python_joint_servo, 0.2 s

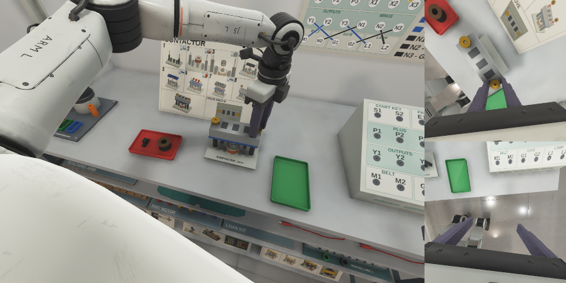R joints 121 64 -100 123 -69 98 -121, 350 -267 254, 0 0 -100, 0 -100 0, 128. L joints 103 20 -110 74 -74 79 128, 544 110 140, 0 0 -100, 98 -22 0, 37. Torso joints 345. Base. Head 29 49. Camera 138 38 531, 57 32 -76, 49 -87 0
right.servo_j([2.110, 1.123, -1.743, 2.151, -1.203, 1.707, -2.108])
right.gripper.move(0.128)
left.servo_j([1.795, 0.344, -1.911, 1.294, -1.291, 1.379, 2.241])
left.gripper.move(0.037)
torso.move(0.345)
base.move(0.000, 0.000, 0.000)
head.move(0.513, 0.860)

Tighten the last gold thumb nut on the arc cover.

left.servo_j([1.806, 0.339, -1.930, 1.294, -1.276, 1.368, 2.554])
left.gripper.move(0.000)
head.move(0.512, 0.859)
